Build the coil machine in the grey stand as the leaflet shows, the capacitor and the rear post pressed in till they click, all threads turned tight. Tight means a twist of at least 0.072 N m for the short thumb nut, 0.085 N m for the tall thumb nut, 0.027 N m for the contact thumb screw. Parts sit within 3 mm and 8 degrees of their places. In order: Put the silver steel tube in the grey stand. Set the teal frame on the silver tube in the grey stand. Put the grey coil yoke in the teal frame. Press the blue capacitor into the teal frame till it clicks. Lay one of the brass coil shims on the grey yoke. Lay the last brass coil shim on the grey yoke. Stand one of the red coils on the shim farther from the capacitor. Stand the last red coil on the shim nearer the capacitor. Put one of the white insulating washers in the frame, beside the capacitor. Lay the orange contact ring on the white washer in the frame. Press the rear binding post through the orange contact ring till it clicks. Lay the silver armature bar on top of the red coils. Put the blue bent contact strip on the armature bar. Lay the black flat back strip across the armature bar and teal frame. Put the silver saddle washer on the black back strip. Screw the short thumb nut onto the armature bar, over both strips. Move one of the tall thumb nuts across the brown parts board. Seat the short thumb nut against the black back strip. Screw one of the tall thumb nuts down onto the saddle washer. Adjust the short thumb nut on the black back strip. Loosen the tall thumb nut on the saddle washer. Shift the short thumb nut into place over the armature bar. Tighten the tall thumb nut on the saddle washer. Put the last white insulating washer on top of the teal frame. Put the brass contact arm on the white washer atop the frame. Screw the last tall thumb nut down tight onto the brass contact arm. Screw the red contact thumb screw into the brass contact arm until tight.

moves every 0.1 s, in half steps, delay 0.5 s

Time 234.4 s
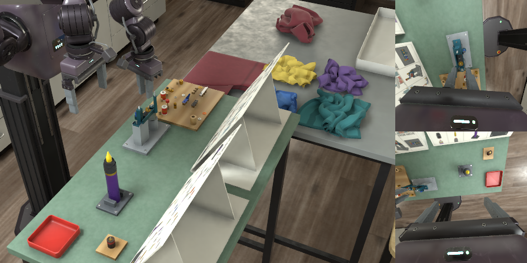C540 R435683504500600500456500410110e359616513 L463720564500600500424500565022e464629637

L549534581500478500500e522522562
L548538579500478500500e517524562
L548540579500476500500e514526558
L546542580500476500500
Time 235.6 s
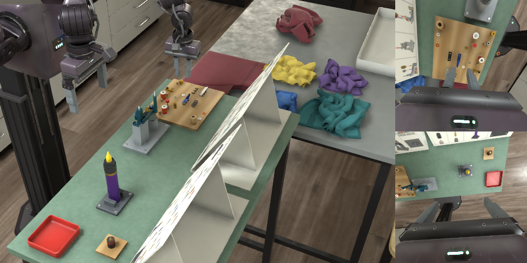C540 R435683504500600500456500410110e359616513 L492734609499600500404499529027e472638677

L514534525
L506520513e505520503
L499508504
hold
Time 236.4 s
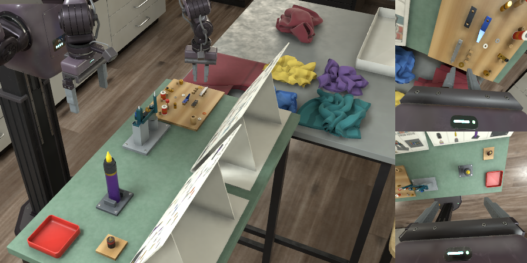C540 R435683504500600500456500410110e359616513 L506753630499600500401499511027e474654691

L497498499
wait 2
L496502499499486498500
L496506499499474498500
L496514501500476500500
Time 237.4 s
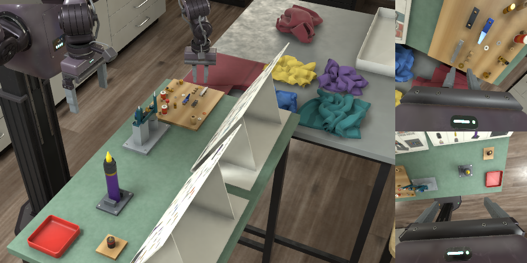C540 R435683504500600500456500410110e360616513 L506753630500600500400500504027e474655691

L498508501e504518501
L498506501
L498506501
hold
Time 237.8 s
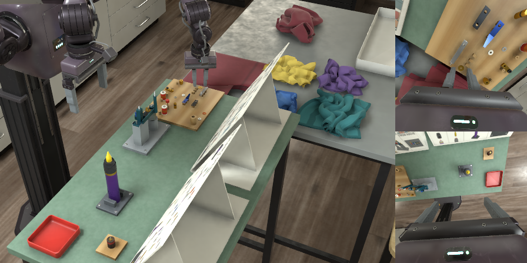C540 R435683504500600500456500410110e360616513 L505758630500600500400500493027e475658691

hold
L496506501500500500492
hold
hold
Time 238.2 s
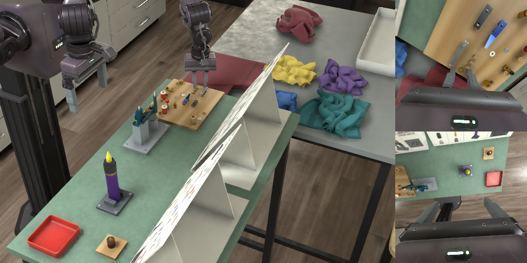C540 R435683504500600500456500410110e359616513 L505759630500600500400500493027e476660691

hold
hold
hold
hold
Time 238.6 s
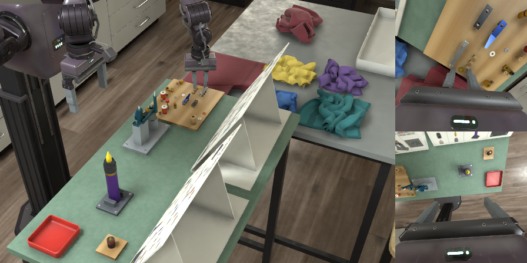C540 R435683504500600500456500410110e360616513 L505759630500600500400500493027e476660691

hold
L498506501500500500497
hold
L499506503500500500497
hold
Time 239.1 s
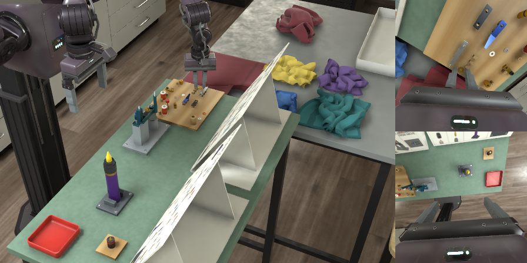C540 R435683504500600500456500410110e360616513 L505759630500600500400500493019e476660691

hold
hold
hold
hold
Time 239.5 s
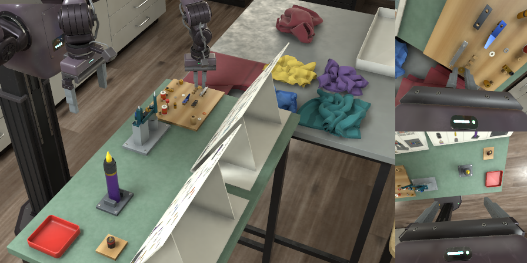C540 R435683504500600500456500410110e360616513 L505759630500600500400500493015e476660691

L498500501
hold
hold
hold
L498498501
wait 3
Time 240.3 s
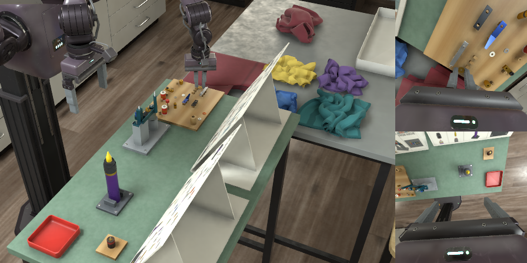C540 R435683504500600500456500410110e360616513 L505759630500600500400500493015e476660691

hold
L496500501500500500496
L497504503
L497506503
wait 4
L497504503
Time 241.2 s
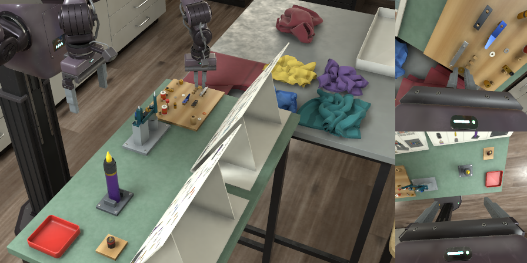C540 R435683504500600500456500410110e359616513 L505759630500600499400500493015e476660691

L497492503
L497472503
L493452492
L482442476500502500500
L470438459502508499500
L462434441502512499500
L456436432500512500500e505452448
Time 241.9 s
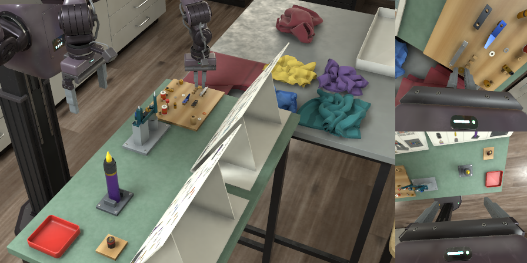C540 R435683504500600500456500410110e360616513 L505759630500600500400500493014e475660691

L452440429500514500500e500442441
L452442427500518500500e495440437
L452444427499518503500e492444433
L452446427499518503500e490452434
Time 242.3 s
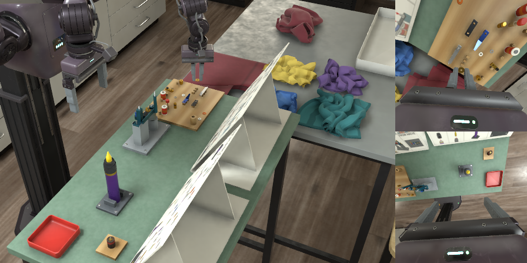C540 R435683504500600500456500410110e359616513 L502747625500600500400500496014e475656690

L451450423500520500500e484450430
L451454423500520500500e481456426
L450456421498520501500e482468428
L448460420498520501500
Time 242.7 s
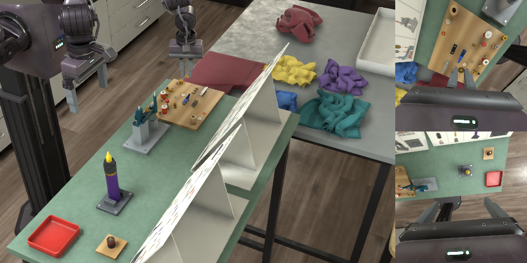C540 R435683504500600500456500410110e360616513 L494735611501600500400501505014e475644678

L448466420500518500500
L448478420500516500500
L444492417498516501500
L452516427498514501500e480506424
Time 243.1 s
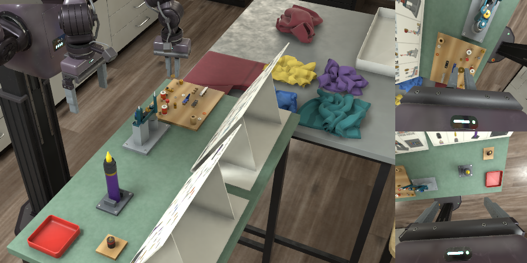C540 R435683504500600500456500410110e360616513 L482723592500600500402500522014e471633664

L464542446500510500500
L478558469498506501500
L490562488
L498552501
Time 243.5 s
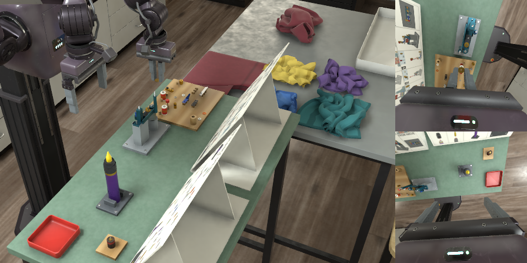C540 R435683504500600500456500410110e360616513 L470716574500600500407500536014e467629647

L499538504
L497522503499502498500
L497508503
L499500503500500500500
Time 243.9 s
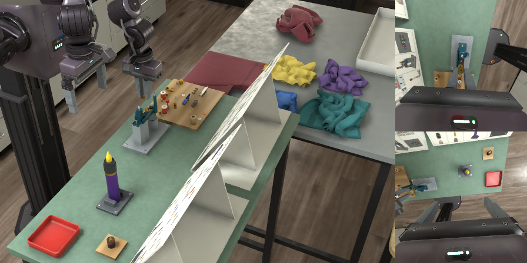C540 R434683503500600500456500410110e360616513 L462723560500600501410500543014e465633633

hold
hold
hold
L499500504
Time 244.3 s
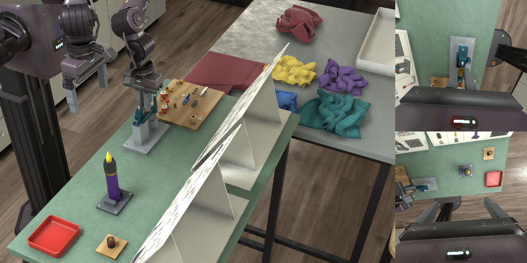C540 R435683504500600500456500410110e359616513 L462733560500600500410500544014e467637631

L500500506
hold
hold
hold
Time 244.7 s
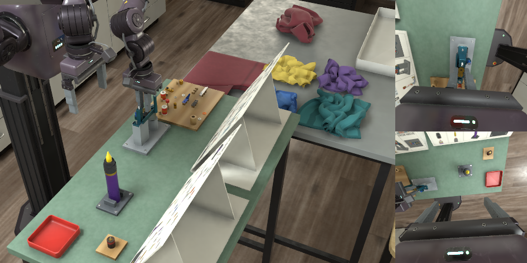C540 R435683504500600500456500410110e359616513 L462733560500600500410500544014e467638631

L499500504
L499504504
L499506503
L497506503
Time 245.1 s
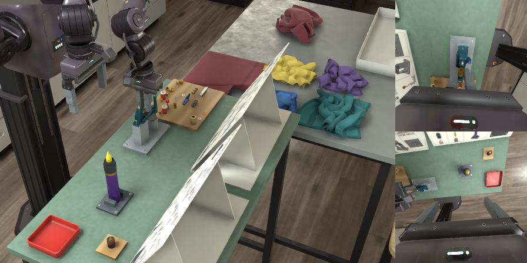C540 R435683504500600500456500410110e359616513 L462733560500600500410500544014e467638631

L499504503
L499504503
L499506504
L499504504
L499502503
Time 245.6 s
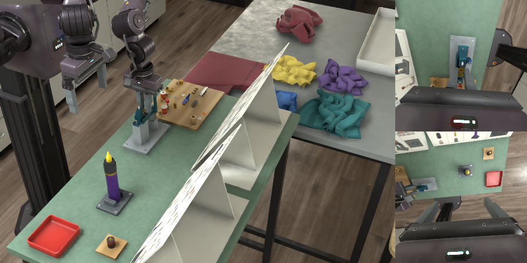C540 R435683504500600500456500410110e359616513 L462734560500600500410500544014e467638631

L499500503
hold
hold
L499498503500500500510
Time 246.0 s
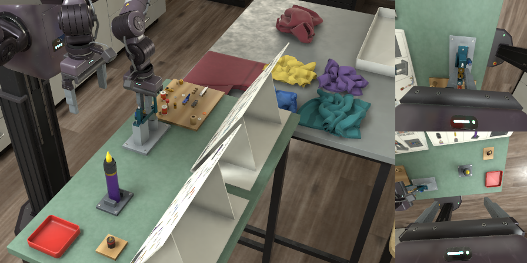C540 R435683504500600500456500410110e359616513 L462735560500600500410500544014e468639631

L499498503500500500508
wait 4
L499488504
L499468504
L499446503e485470507
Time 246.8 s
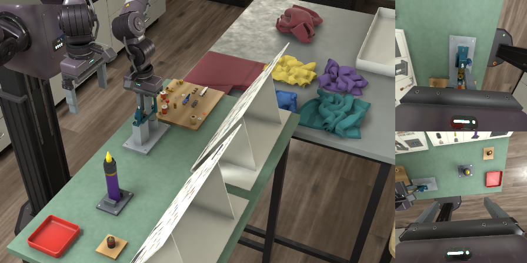C540 R435683504500600500456500410110e360616513 L462736560500600500410500544014e468639631

L499430503e480464509
L499430504e480468510
L501440510
L508454525500502500508
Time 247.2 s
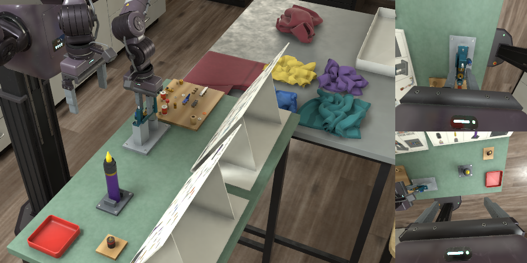C540 R435683504500600500456500410110e359616513 L462735560500600500410500544022e468639631

L519470548500508500500
L529490571500514500500
L535510583500518500500
L535532583500522500500e518506564
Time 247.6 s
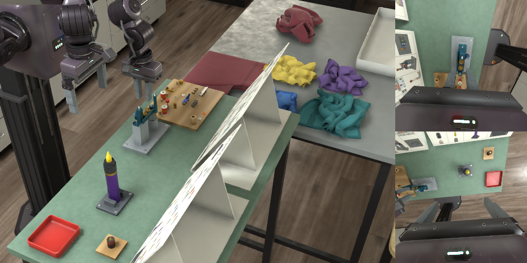C540 R435683504500600500456500410110e359616513 L462721561500600500410500544022e464631634

L529554573500526500500
L520570557500526500500
L515582541502524499500
L511582528502520499500
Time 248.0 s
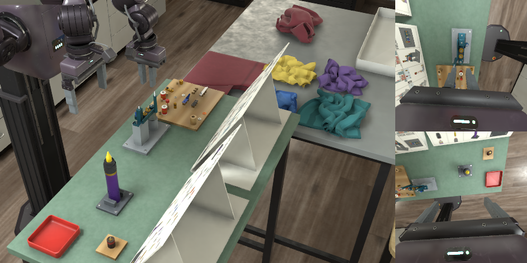C540 R435683504500600500456500410110e360616513 L466714570500600500413500549029e465628644

L505574517500516500500e518530492
L502562512500510500500e515526487
L498548507500506500500e512522486
L497530503
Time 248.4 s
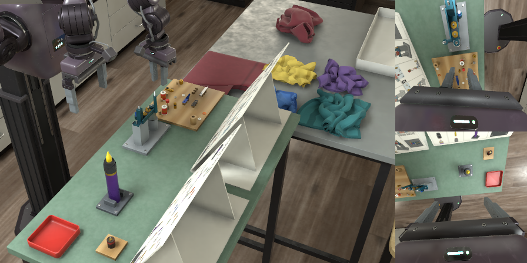C540 R435683504500600500456500410110e360616513 L473726585500600499423500564030e470631657

L499512503
hold
hold
hold
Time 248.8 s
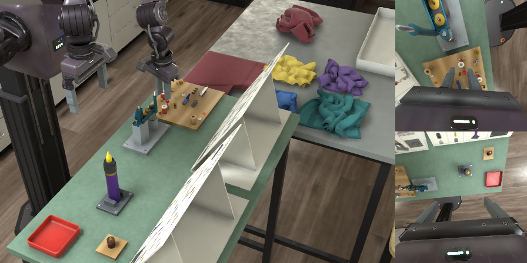C540 R435683504500600500456500410110e359616513 L475743589500600500432500573030e474638656

L498516501
L498534501
L499538503
L499530503
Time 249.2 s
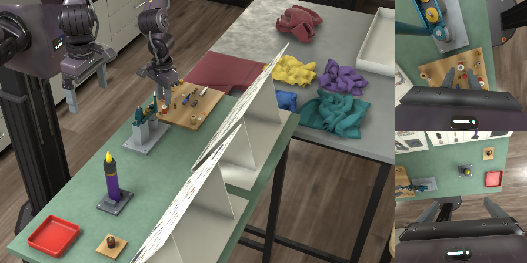C540 R435683504500600500456500410110e359616513 L475747590500600500433500574030e475640655

L499516503
L499504503
hold
L497498503499500498483
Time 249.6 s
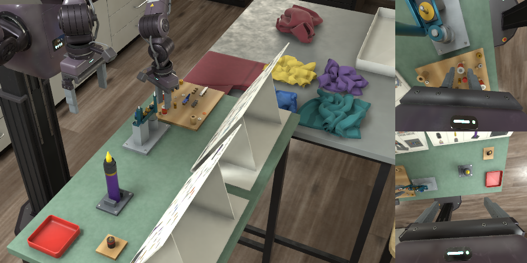C540 R435683504500600500456500410110e359616513 L475752590500600500433499574030e476642654

hold
hold
hold
hold
